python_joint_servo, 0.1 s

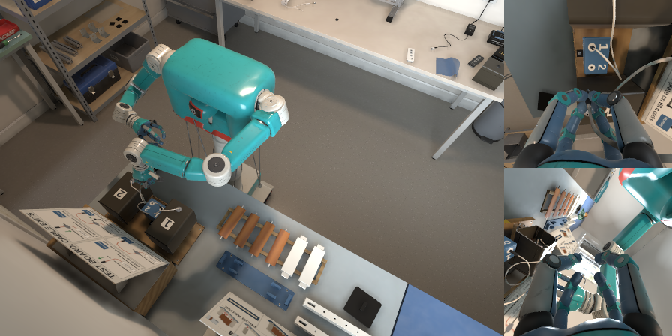R joints 0 42 -11 135 106 -55 -42, 291 -122 289, 9 99 -13, 18 11 98, 30, tips 0 -22 123, 22 0 123, 0 22 123, -21 0 123. L joints 86 12 -68 75 78 -89 -58, 459 -64 233, 10 -6 -99, 72 69 2, 2, tips 0 9 123, 9 0 122, 0 -6 121, -6 0 121. Torso joints 469. Base. Camera 773 596 1337, -46 -26 -85, -51 86 2
right.servo_j([0.003, 0.727, -0.187, 2.360, 1.844, -0.960, -0.730])
right.gripper.move(0.030)
right.move_thumb(0.000, -0.022, 0.123)
right.move_index(0.022, 0.000, 0.123)
right.move_middle(0.000, 0.022, 0.123)
right.move_ring(-0.021, 0.000, 0.123)
left.servo_j([1.499, 0.201, -1.184, 1.306, 1.353, -1.550, -1.008])
left.gripper.move(0.002)
left.move_thumb(0.000, 0.009, 0.123)
left.move_index(0.009, 0.000, 0.122)
left.move_middle(0.000, -0.006, 0.121)
left.move_ring(-0.006, 0.000, 0.121)
torso.move(0.469)
base.move(0.000, 0.000, 0.000)

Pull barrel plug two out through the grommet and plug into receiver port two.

right.move_thumb(0.000, -0.022, 0.122)
right.move_ring(-0.022, 0.000, 0.123)
left.servo_j([1.473, 0.098, -1.215, 1.028, 1.379, -1.543, -1.178])
left.gripper.move(0.000)
left.move_thumb(0.000, -0.016, 0.104)
left.move_index(-0.025, 0.000, 0.092)
left.move_middle(0.000, 0.025, 0.092)
left.move_ring(0.026, 0.000, 0.092)
